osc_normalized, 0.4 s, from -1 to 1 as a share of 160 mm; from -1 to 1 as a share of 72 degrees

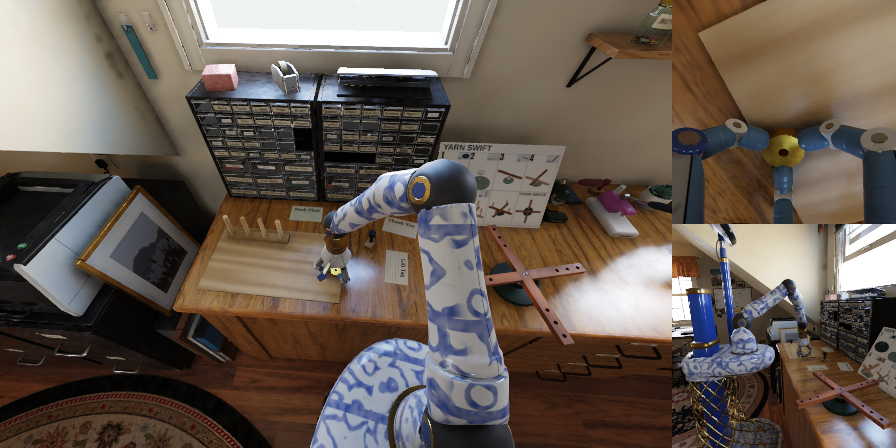R 423 282 10, 0 2 -100, 67 75 1, 30, tips 0 -23 132, 20 11 132, -20 11 132. Base. Camera 14 171 785, 61 16 -78, 26 -97 0

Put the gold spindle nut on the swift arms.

[0.000, 0.001, 0.107, 0.000, 0.000, 0.000, 0.79, 0.000, 0.000, 0.000, 0.000, 0.000, 0.000, 0.000, 0.000, 0.000, 0.000, 0.000, 0.000]
